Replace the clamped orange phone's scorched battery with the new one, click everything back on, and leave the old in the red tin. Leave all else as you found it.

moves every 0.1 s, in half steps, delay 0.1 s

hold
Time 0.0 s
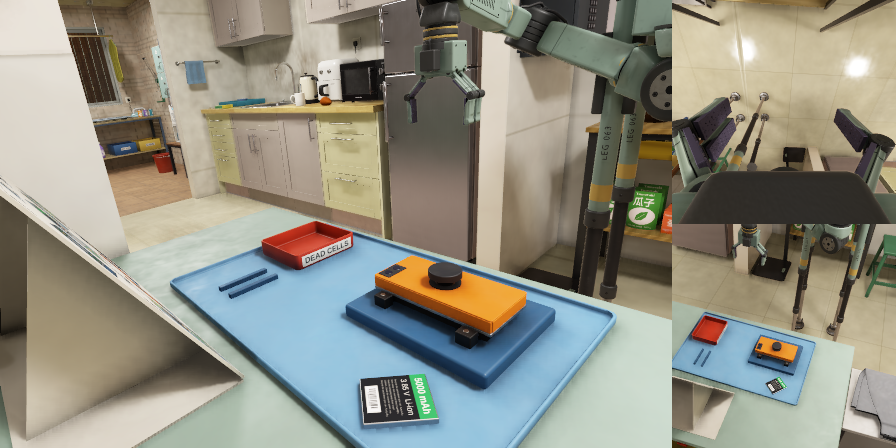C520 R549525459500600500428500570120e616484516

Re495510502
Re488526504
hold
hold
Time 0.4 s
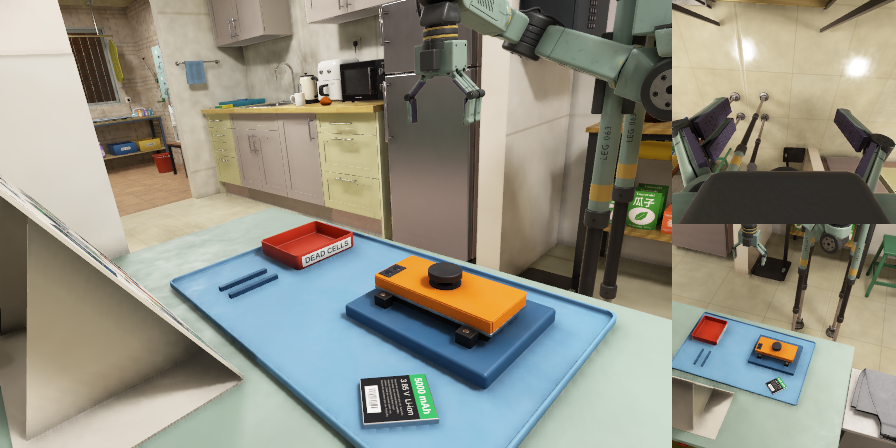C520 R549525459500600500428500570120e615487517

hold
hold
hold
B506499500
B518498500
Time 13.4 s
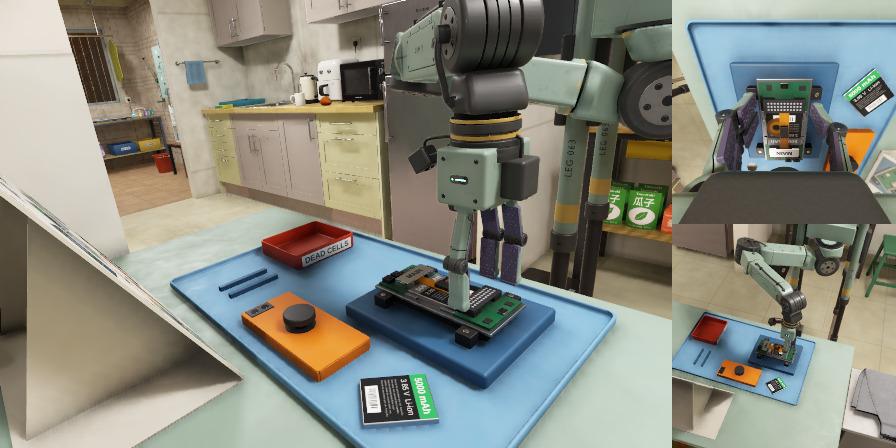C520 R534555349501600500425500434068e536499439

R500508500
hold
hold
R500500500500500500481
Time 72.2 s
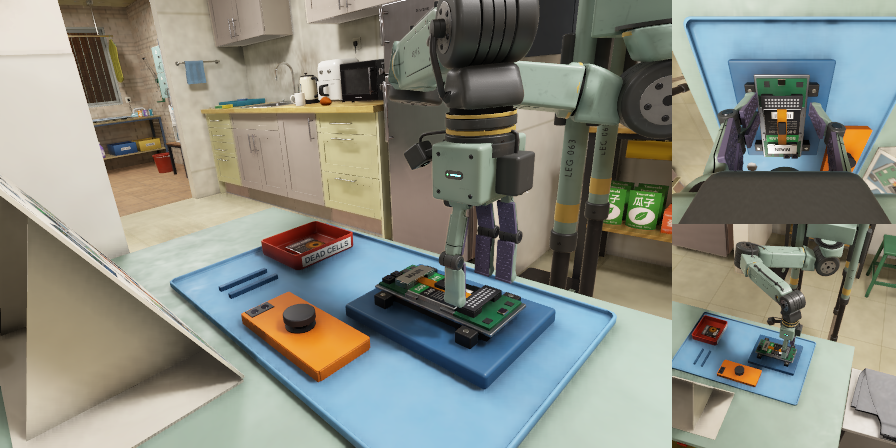C520 R532552349500600500425500434062e535502439

R405480512e500492494
R390488513e499496491
R385496513e495502483
R385504513e491508476
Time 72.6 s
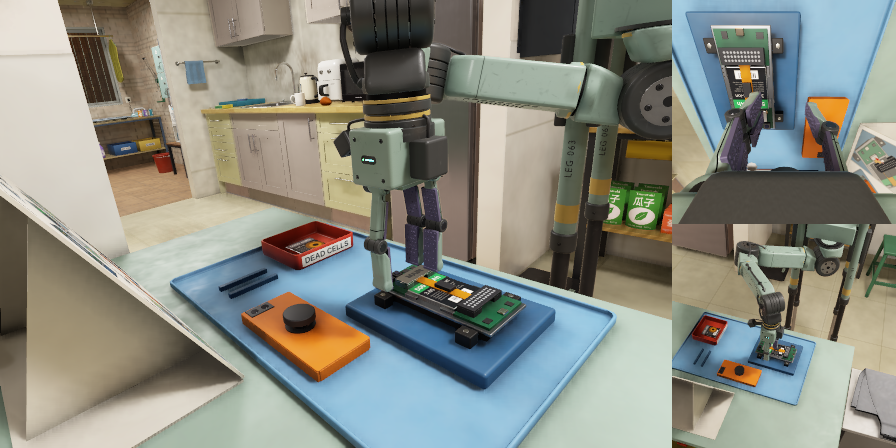C520 R508548352501600500425501434055e535501437

R385512513e491508471
R394520512e491510470
R418528510
R445532506
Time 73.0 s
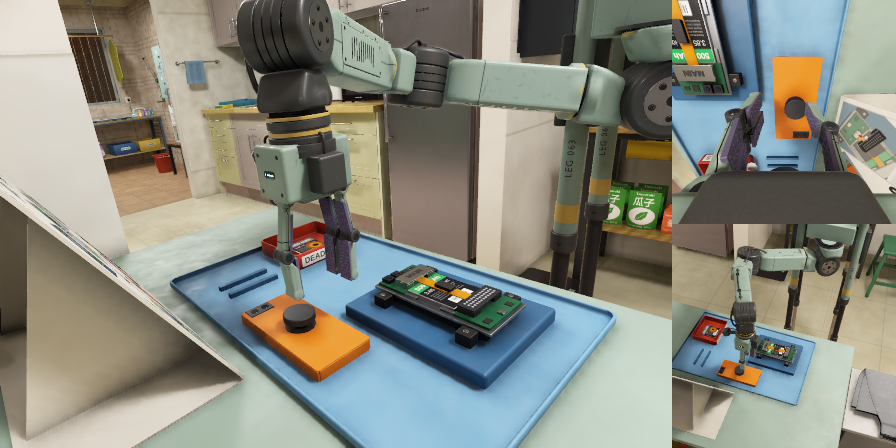C520 R488551354501600500425501434055e533503432

R473526503
R494518500
hold
hold
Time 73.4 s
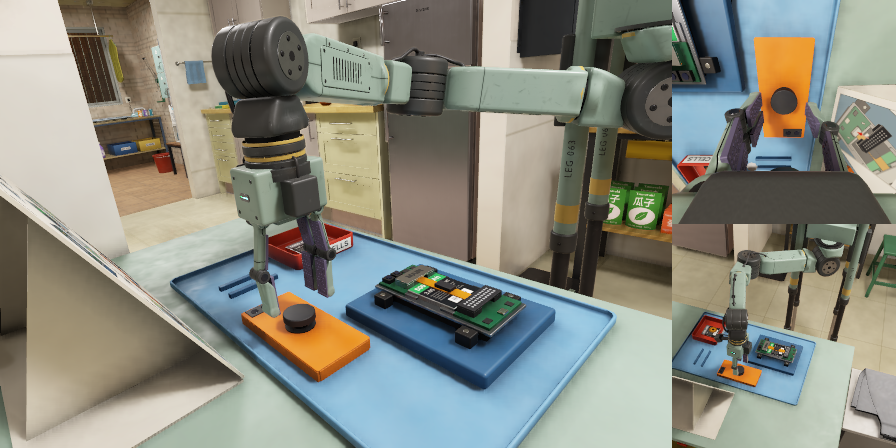C520 R483555355501600500425500434055e532506429

hold
R500506500
R498514499
R498526499
R501530498
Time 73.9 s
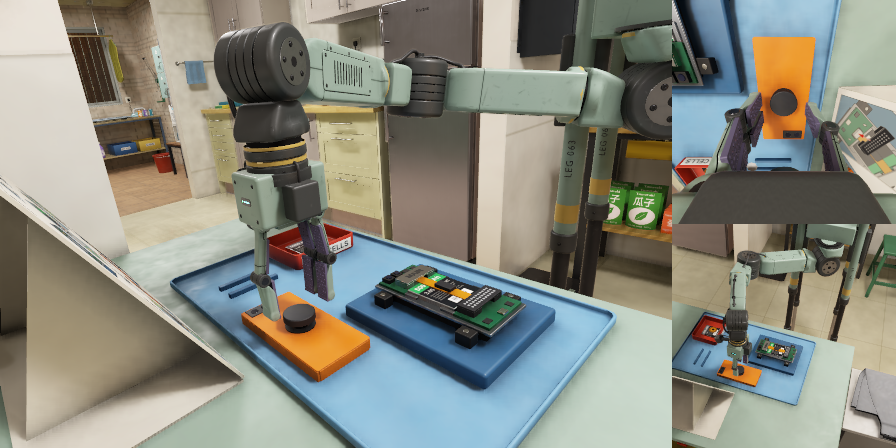C520 R483557354500600500425500434055e532508430

R502526501
R500516500
R500506500
R500502500
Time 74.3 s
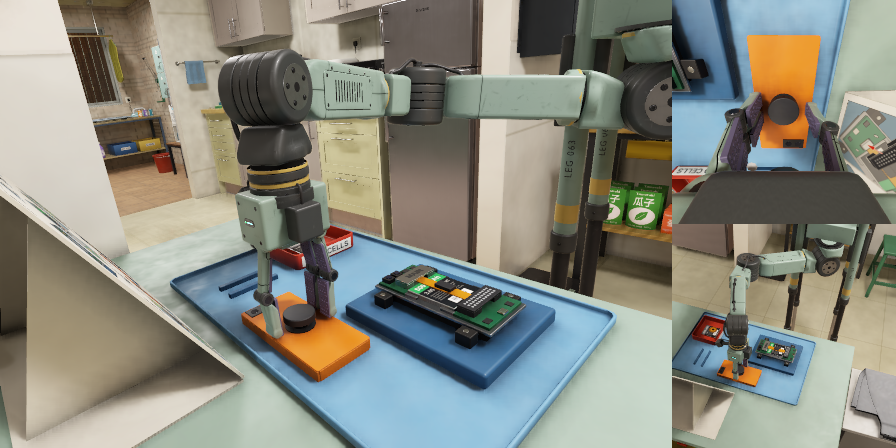C520 R483562354500600500425500434055e532510430

R500500500502500501475
hold
hold
hold
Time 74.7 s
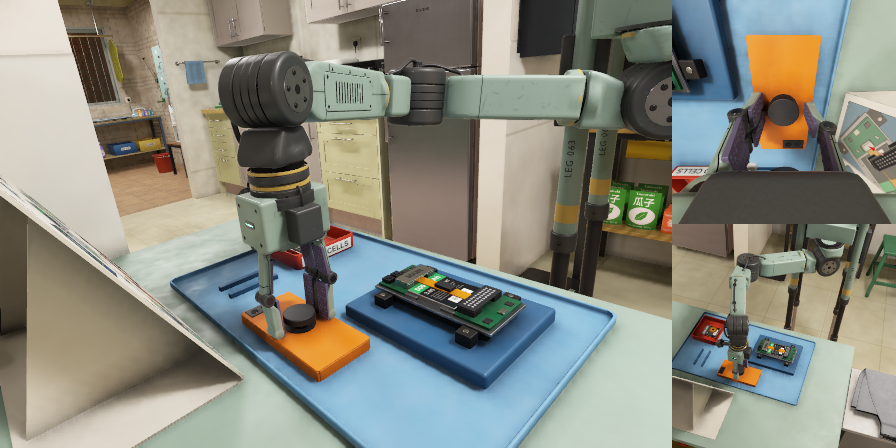C520 R483562354500600501425500434044e532510430

hold
hold
hold
hold
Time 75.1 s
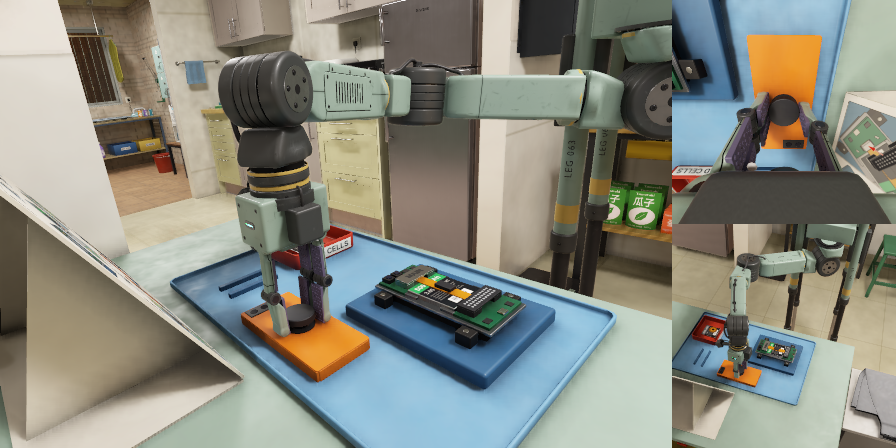C520 R483562354500600501425500434037e532510430

R500500500500500500490
hold
hold
hold
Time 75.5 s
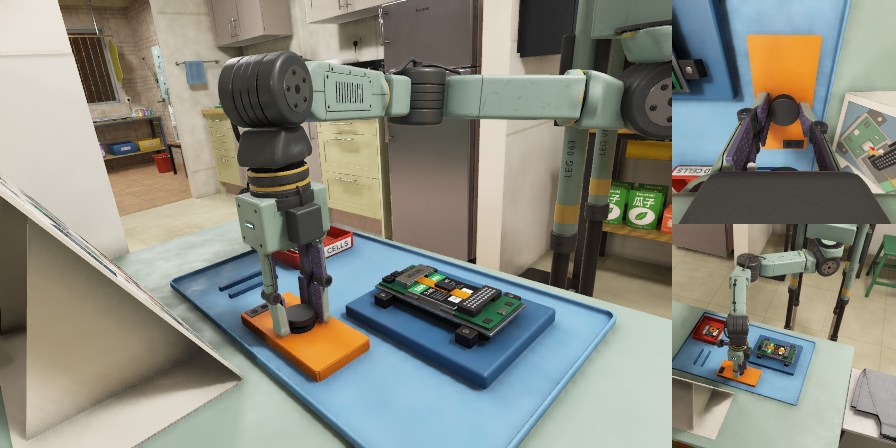C520 R483562354500600501425500434036e532510429

hold
R500488500e503486503
R502474501
R515450501
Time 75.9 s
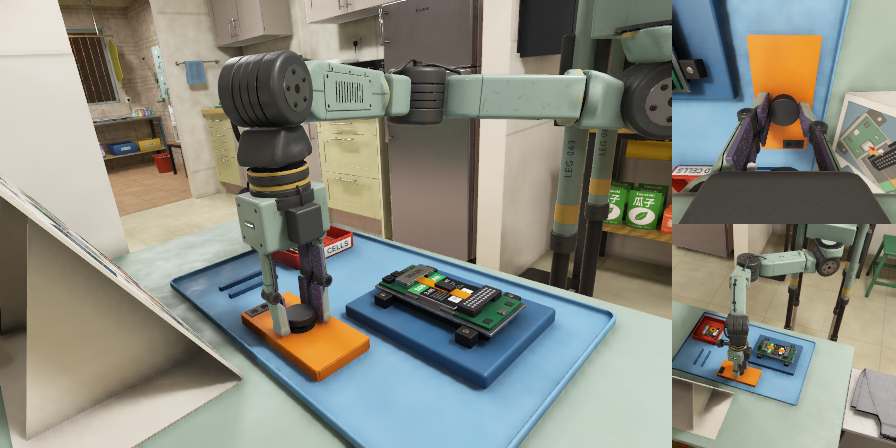C520 R483561354500600501425500434036e532507430

R534434501
R564434505
R589446505500500500500e515468541
R604462506e517472544
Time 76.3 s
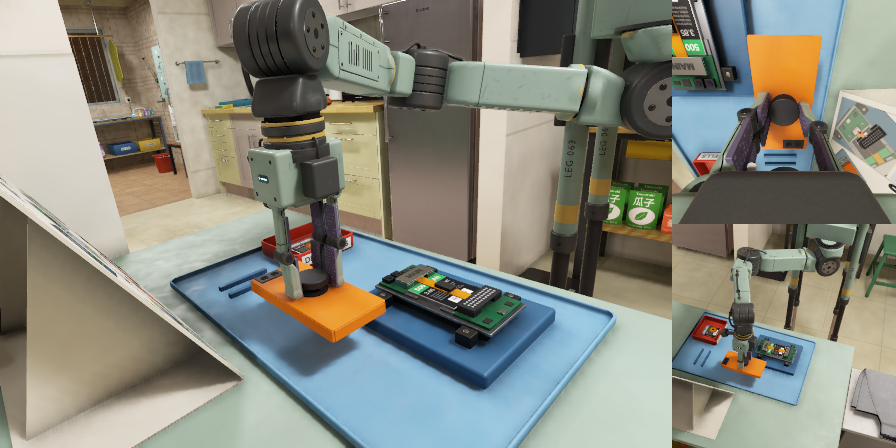C520 R493548355499600501425500434036e535501436

R610476506e515484541
R612494507e513494536
R608508506e511498529
R585522504e507506522
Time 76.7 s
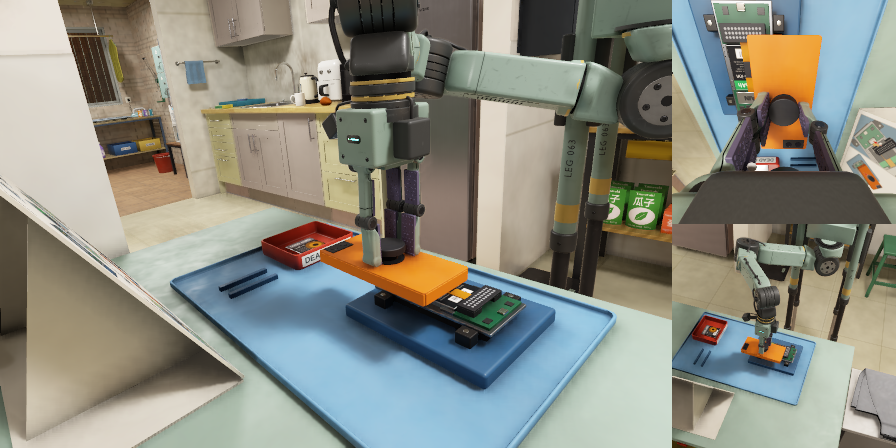C520 R513544356498600500425499434036e537499442

R558532503
R529532502
R508522501
R500512500
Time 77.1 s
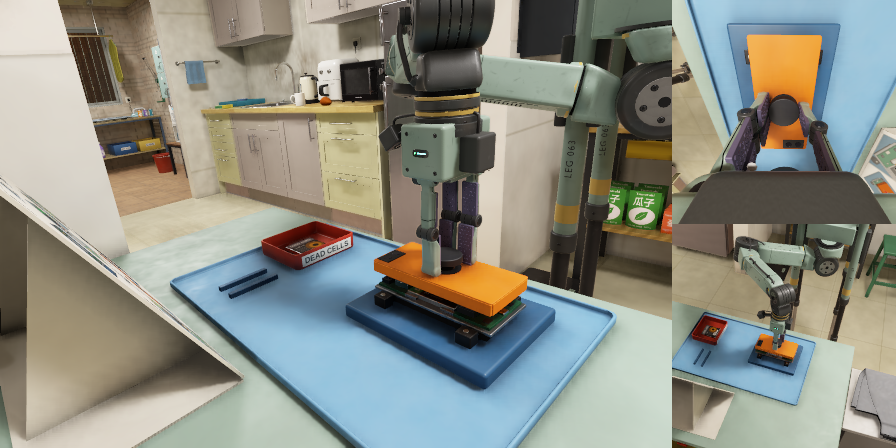C520 R527549357499600501425500434036e538501446

hold
hold
hold
R500504500
R500508500502500501500
